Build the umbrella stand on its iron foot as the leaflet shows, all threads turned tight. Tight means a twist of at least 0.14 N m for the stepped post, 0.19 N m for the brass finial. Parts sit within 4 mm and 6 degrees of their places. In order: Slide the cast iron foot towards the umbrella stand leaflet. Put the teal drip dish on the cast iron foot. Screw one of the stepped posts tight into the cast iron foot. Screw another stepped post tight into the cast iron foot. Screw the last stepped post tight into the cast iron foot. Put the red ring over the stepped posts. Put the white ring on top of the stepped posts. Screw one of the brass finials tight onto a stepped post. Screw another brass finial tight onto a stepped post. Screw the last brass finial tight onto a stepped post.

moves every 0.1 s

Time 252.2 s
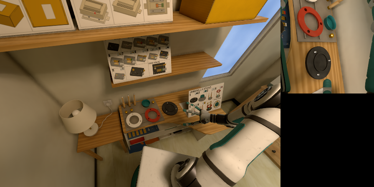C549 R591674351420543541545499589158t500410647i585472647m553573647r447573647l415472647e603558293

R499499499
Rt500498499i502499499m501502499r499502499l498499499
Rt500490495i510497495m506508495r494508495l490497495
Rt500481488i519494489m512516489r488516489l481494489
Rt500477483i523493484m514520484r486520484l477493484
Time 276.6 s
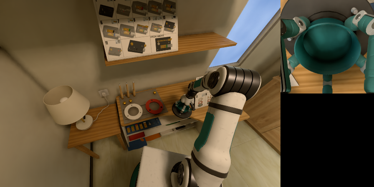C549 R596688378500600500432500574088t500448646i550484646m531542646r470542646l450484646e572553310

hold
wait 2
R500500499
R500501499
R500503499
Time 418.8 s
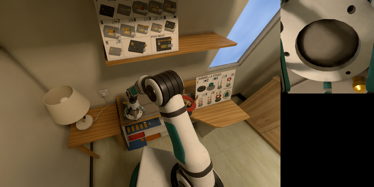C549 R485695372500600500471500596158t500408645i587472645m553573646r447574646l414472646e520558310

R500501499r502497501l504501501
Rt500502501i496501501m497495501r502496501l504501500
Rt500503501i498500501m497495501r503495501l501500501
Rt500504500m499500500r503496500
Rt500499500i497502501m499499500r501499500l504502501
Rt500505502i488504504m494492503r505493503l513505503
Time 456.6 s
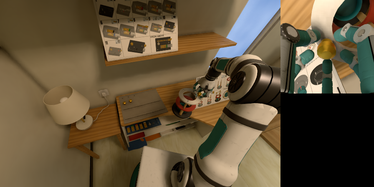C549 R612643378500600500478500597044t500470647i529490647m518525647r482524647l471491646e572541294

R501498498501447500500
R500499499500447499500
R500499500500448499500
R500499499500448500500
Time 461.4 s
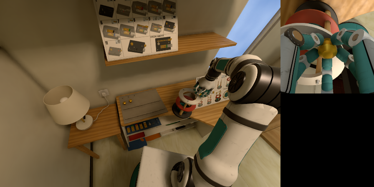C549 R612643378500600500485500401028t500478646i522493647m513518647r487517647l479494646e571541293

R500499499500456500500t500496499i503499499m502502499r498502499l497499499
R501499499500450500500t500491500i507498499m506507499r495508499l492497500
R501499499500449500500i507498500m506508499r494509499
R500499499500449500500t500496501m504505500r496506500
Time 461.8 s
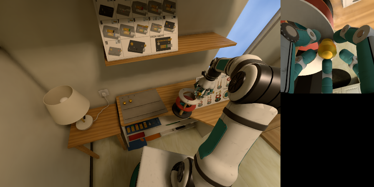C549 R613643378500600500556500417044t500469646i528491646m518524646r482524646l473491646e571541293

R500499499500449500500i502499501m501501501r499502501
R500499498500449500500
R500499498500449500500t500501500
R500499499500449500500
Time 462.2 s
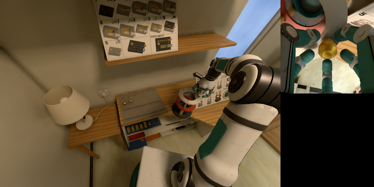C549 R612643378500600500598500480045t500470646i529490647m518524647r482525647l471491646e571541293

R500500499500449500500
R500500499500449500500
R500499499500449500500
R501499499500449500500
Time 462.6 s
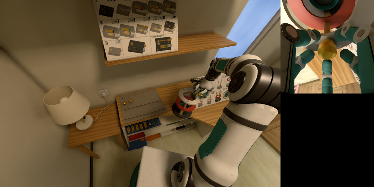C549 R612643378500600500584500554044t500470646i529490647m518524647r482524647l471491646e571541293

R501499499500449500500
R500499499500449500500
R500499499500448500500
R500499499500448500500
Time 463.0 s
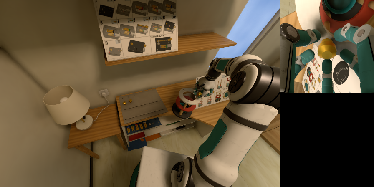C549 R613643378500600500522500598044t500470646i529490647m518524647r482524647l471491646e571541293

R500499499500449500500t500502500i497501500m498498500r502497500l502501500
R500499499500449500500t500505500i495502500m496496500r503495500l504501500
R500499499500449500500i495502499m496495499r504495499
R500499499500449500500t500505500i494502499m496495499r504495499l504501500
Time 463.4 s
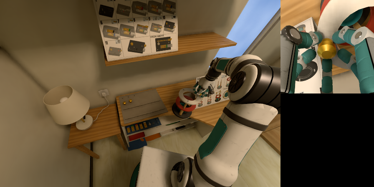C549 R612643378500600500447500585034t500475646i524492647m514520647r485520647l475492646e572541293

R500499499500456500500t500505500i495502500m497495500r503496500l504502500
R500499499500475500500t500505500i496501500r503496500l504502500
Rt500505500i496501500m497496500r503496500l504502500
R500499499501499500500t500499500m500499500r501500500l505501500
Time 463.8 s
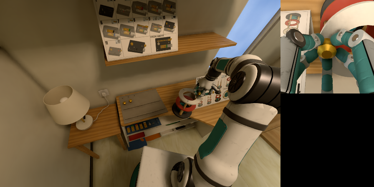C549 R612643378499600500423500564027t500478648i521493647m512517647r487517647l479493647e572541294

Rt500502499m498497499r502497499l502500499
Rt500515492i482506490m488483489r512483489l518505490
R500500499500506500500t500527484i468510476m479472475r521472475l531510477
R501499499500524500500t500532478i461513467m476467466r525467466l538512468
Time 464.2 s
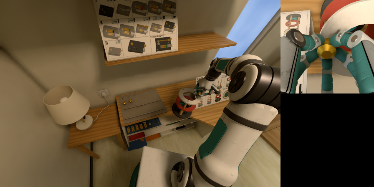C549 R612643378499600500429499570023t500480646i519494646m511515646r489515646l481494646e572541293

R501499499500541500500i462512468r524467467l537512469
R500498499500548500500t500530479m477468468l536511470
R500498499500549500500
R500498499500549500500
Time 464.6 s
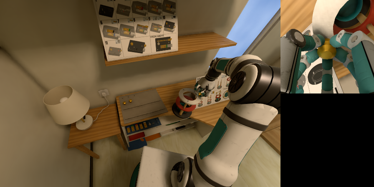C549 R612643378500600500492500600023t500480646i519495646m511515646r489516646l481494645e571541293

R500498498500549500500
R500498498500549500500
R500498499500549501500
R500498499500549501500
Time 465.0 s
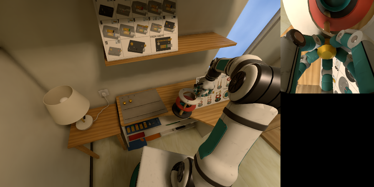C549 R612643378500600500561500579023t500480646i519495646m511515646r489516646l481494645e571541293

R500498498500549500500
R500498498500549500500
R500498499500549500500
R500498499500549500500
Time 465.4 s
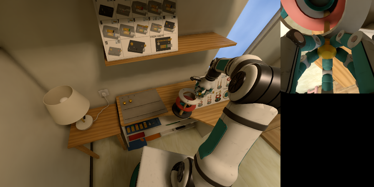C549 R613643378500600500599500517023t500480646i519495646m511515646r489516646l481494645e571541293

R499498499500549501500
R499498499500549501500
R500498499500547500500
R499498499500544500500
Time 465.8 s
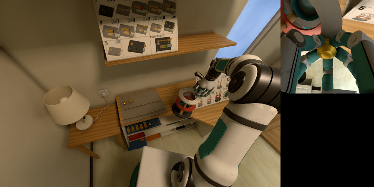C549 R613643378500600500585500448023t500480646i518494646m512514646r490516646l481496645e571541294

R499498499501542500500i463511469m475469468r522466468l537509471
R500498499501540500500
R500498499500535500500i463514468m473470467r519465468l537505471
R500498500500520500500
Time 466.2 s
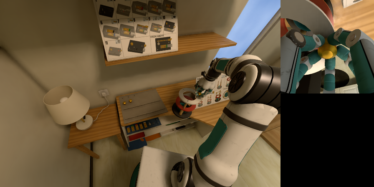C549 R612643378500600500547500412023t500480646i518490646m516512646r494518646l481498645e571541293

R500498500500507500500i464518468m469473467r515464468l537501472
hold
Ri465519468r514463468l537499472
Rt500520488i474512481m478479480r513474480l526503483
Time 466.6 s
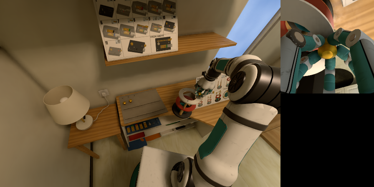C549 R612643378500600500545500411023t500480646i518490646m515512646r494518646l481498645e571541294

Rt500505498i493504497m494495497r503493497l507500497
Rt500499500i499500500m500500501r500501500l499500500
Ri500500499m500501500
Rt500500499i500500499r500500499
R500498499t500500499i501500499m500500499r500499499l501499499
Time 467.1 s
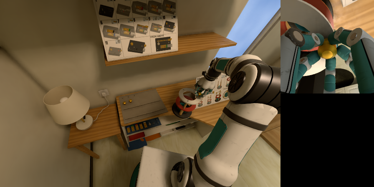C549 R613643378500600500545500411028t500478646i519489646m517514647r493521647l479498646e571541294

R500495499t500497499i503499500m501502499r498501499l498498499
R500488499t500492500i508500500m503508499r492505499l493495500
R496483498502498500500t500497500i503501500m500506499r494501499l497495500
R486480498505494499500t500496500i504501500m501506500r494503500l496496501
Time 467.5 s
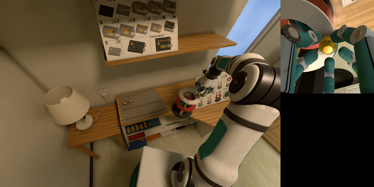C549 R612639378500600501546501411038t500472646i525489646m518519646r487523645l475494645e570540291

R473481497508489498500t500495501i506500501m501506501r494504501l494496501
R457486497513482495500i507500501m502506501
R444493497517476493500
R437497497518473491500m500502500
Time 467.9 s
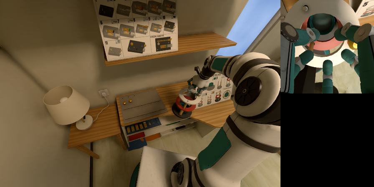C549 R595633378505598520567512427048t500468647i530490647m520526647r482526646l469491646e560532277

R437502498517473490500m500501500r499500500
R438509501512473491500
R441516505507474492500
R443523508503474494500
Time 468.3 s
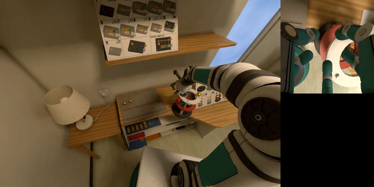C549 R568636380506591540592511462049t500468647i531489647m520526647r481527646l469490646e553529267

R444528510501474495500
R444530511500474495500
R444530510500473494500
R444529510501473494500
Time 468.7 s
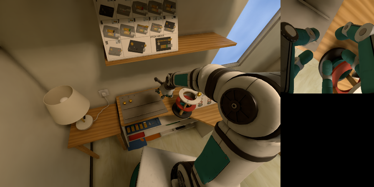C549 R542649385498591541600502501049t500468647i531489647m520526647r481526646l469490646e550531277

R444529510502474495500
R444529510502474495500
R444529509503474494500
R445528510503475494500
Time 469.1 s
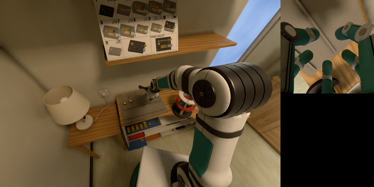C549 R518662389491590542592492539049t500468647i531489647m520526647r481526646l469490646e542537289

R446527510502475494500
R448524509501476494500
R451521509500477494500
R454519508499478493500
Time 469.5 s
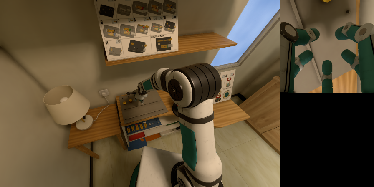C549 R495672393485591539571483568049t500468647i531489647m520526647r481526646l469490646e532545300

R458518508496481493500
R466517510492485493500
R475516511488490493500
R485514512484495492500
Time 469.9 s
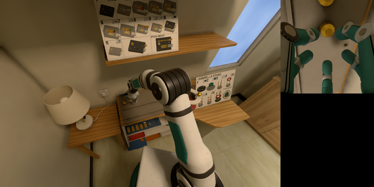C549 R479681397488596524551485585049t500468647i531489647m520526647r481526646l469490646e523557310

R492512511483498492500
R496509508487500493500
R499505504492500496500
R500501501
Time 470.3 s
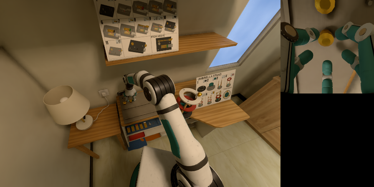C549 R477685400498600505549497587049t500468647i531489647m520526647r481526646l469490646e518570319

R501499500499500500500
hold
hold
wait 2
R501498498
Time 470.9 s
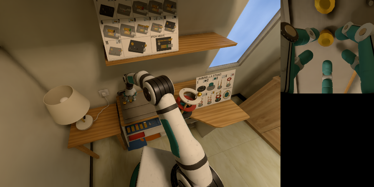C549 R477685401498600504549498587049t500468647i531489647m520526647r481526646l469490646e518571320

hold
R501498499
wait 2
R501501498
R501503498t500503500i498501500m499499500r501499500l501500500
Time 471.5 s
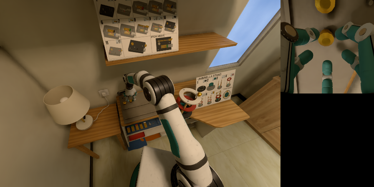C549 R477685401498600504549498587049t500468647i531489647m520526647r481526646l469490646e518570320

R501508498499500499500t500506500i495502500m497496500r502496500l504501500
R501512499i495502500
R500514499498500499500t500506500i494502500m497496500r503496501l504501501
R500513500t500506500i494502500m497496500r503496501l504501501
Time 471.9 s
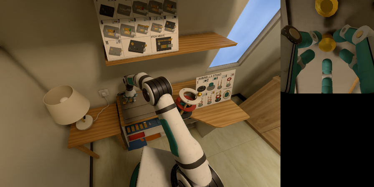C549 R477690400499600502549499587040t500474647i526491647m517523647r483523647l472491647e517574321

R501510499499500499500t500506500i494502500m497496500r503496500l505501500
R501505499t500506500i494502500m497496500r504495500l506502500
R501502499t500501499i494502499m496496499r504495499l506502499
Ri494502500m496496500r504495500l506502500
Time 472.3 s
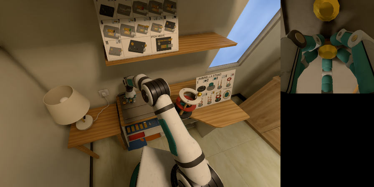C549 R477694401500600501549499587028t500480647i520493647m514519647r486518647l478493647e516577323

Ri499501499m500500499r501499499l505502499
Rt500502499i497501498m499498499r502498498l502500499
Rt500513494i481506489m489485490r512485489l517505490
Rt500523487i468511477m481474479r520473478l529510479
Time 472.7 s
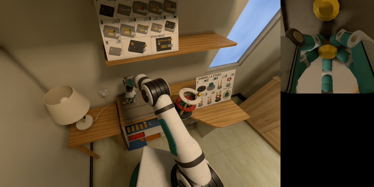C549 R477694401500600501549499587026t500480646i519493647m513517646r487517647l481494646e516577323

Rt500525484i464512472m479471474r522470473l534511474
R501495499
R502491498
R507485495502495501500t500522486i468511476m481474478r520473477l530510478
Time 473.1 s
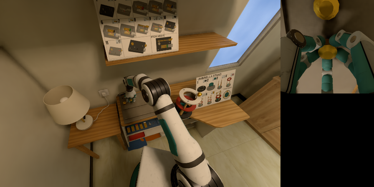C549 R477693400500600501549499587023t500481645i518494646m512516646r488516646l482494646e517576322

R515480492505488501500t500520488i470510479m482476481r518475480l527509481
R527475487510478501500t500521487i468511477m481475479r519473478l529509479
R537474482514470501500t500525483i464512470m478471473r522469472l534511473
R543474478517466499500t500528481i461513466m476468469r524467468l537512469
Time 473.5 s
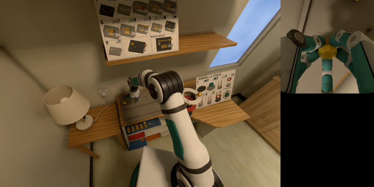C549 R488684396496599514520487597023t500481645i518494646m512516646r488516646l482494646e524559313

R546474477518464497500
R545475478517464494500
R543477480515467492500
R542478481513468489500
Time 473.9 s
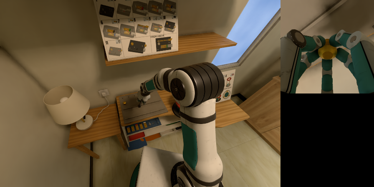C549 R507673388490593536468463587023t500482645i518494646m512516646r488516646l482494646e536542298

R545476482509468486500
R547474483506467483500
R549473484504466480500
R550473484503465479500
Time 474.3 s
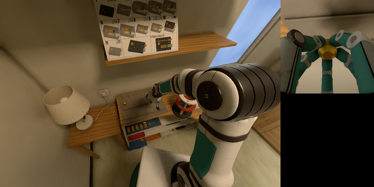C549 R527662381492591541423468555023t500482645i518494646m512516646r488516646l482494646e546534283

R550472484501465479500
R550472483500465478500
R551472483500465478500
R551472483499465479500
